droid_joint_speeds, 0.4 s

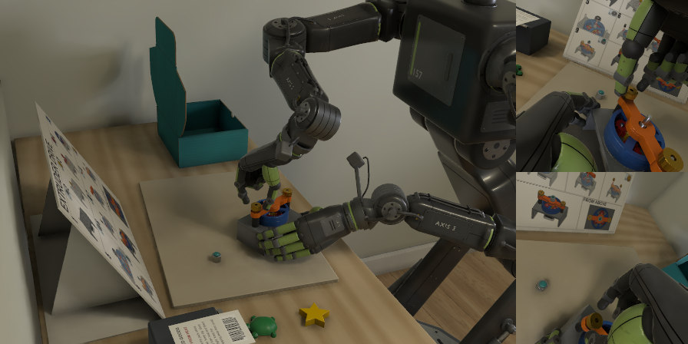R joints 83 -3 -99 82 56 -105 130, 480 42 916, 0 0 -100, 71 -71 0, 16, tips 15 25 124, 15 69 125, 6 43 73, -10 41 64, -22 40 58. L joints -13 12 -23 120 -4 -38 79, 423 50 848, 41 -74 -53, -88 -48 0, 96, tips 15 15 121, 23 -111 121, 6 -110 125, -11 -103 123, -28 -104 103. Torso joints 444. Base. Camera 826 994 1529, -30 -83 -48, -95 32 5

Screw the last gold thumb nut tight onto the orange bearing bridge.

[0.19, 0.63, -0.21, 0.74, -0.38, 1.23, -1.48, 0.84, 0.000, 0.000, 0.000, 0.000, 0.000, 0.000, 0.000, 0.000, 0.000, 0.000, -0.003, 0.000, 0.000, 0.000, 0.000, 0.00, 0.00, 0.00, 0.01, 0.00, -0.01, 0.00, 0.00, 0.003, 0.000, 0.000, 0.000, 0.000, 0.000, 0.000, 0.000, 0.000, 0.000, 0.000, 0.000, 0.000, 0.000, 0.000, -0.003, 0.000, 0.000, 0.000]
